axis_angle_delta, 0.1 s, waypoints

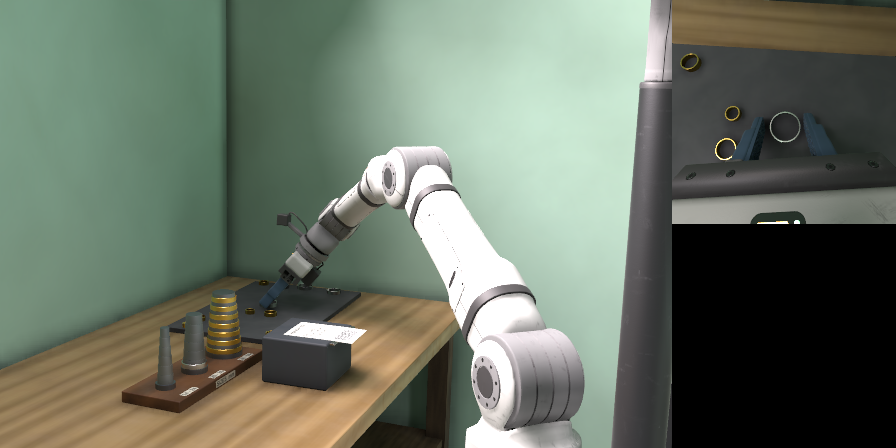R 658 -485 27, 63 15 -76, 22 -97 0, 46. Base. Camera -77 1003 465, 36 -92 -17, -93 -37 2

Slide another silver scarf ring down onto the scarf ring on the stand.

position: 0.1 -0.1 0.0; rotation: -0.61 0.79 -0.10 0.5; gripper: 3.8
base: 0.1 0.0 0.0
